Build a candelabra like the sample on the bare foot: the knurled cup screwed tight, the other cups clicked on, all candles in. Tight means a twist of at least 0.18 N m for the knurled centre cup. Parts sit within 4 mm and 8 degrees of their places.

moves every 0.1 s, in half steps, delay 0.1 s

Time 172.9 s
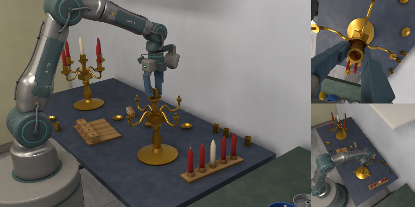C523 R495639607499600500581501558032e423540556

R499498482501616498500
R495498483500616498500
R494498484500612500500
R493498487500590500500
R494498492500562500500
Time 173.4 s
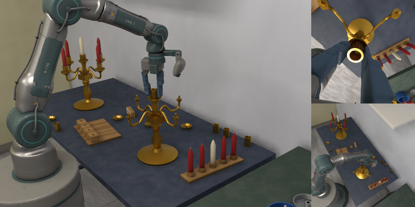C523 R496639604500600500592500461032e422539554

R495498496500532500500
hold
hold
hold
hold
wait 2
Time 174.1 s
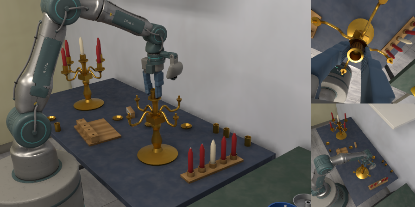C523 R495639603500600500577500436032e421538553

hold
R499500498500500500511
R500500497500496500500
R504500499499480498500
R507498502499458498500
R506496508500426500500
R504496514500400500500
R501498519500388500500
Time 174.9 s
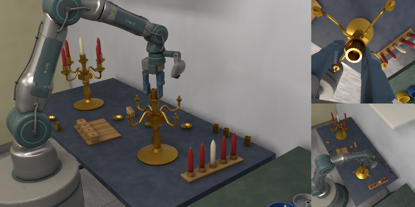C523 R496639603500600500592500461043e422539554

R498498519498384500500
R494498518500384500500
R489498516500384500500
R485498515500386500500
R482496512500386500500
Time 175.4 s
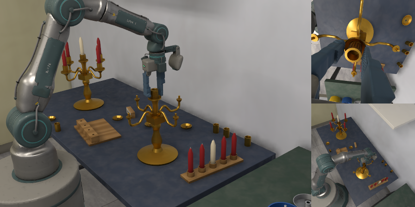C523 R496639608500600500582500557043e423540557

R481498509500386500500
R479498504500386500500
R479498501500386500500
R479496497500384500500
R480496493500384500500
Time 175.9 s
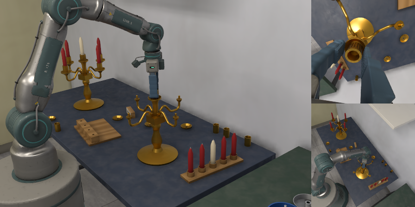C523 R492639610500600500505500600043e421539556

R480498488500386500500
R483498485499386502500
R487498484499386502500
R490498482498386501500
R493498479499386498500
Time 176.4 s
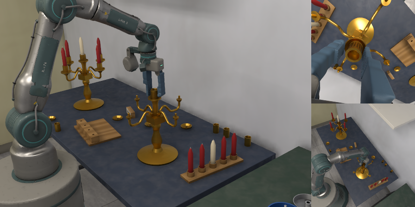C523 R488639608500600500412500548043e418537554

R498496478499384498500
R500496478498384500500
R506498483498386500500
R510498484500386500500
R512498484500386500500
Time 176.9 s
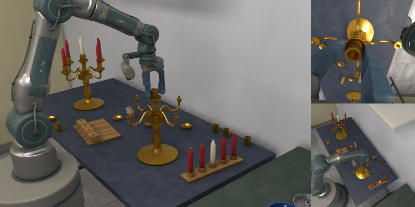C523 R488639603500600500413500450043e416536552

R513498488499390499500
R512498496499412498500
R510498502499440498460
R505498503500470500460
R500498500500490500460
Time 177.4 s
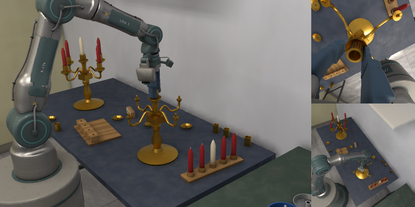C523 R491639601500600500479500402043e418537552

hold
R498498500500500500467
hold
hold
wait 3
R494498501500520500500
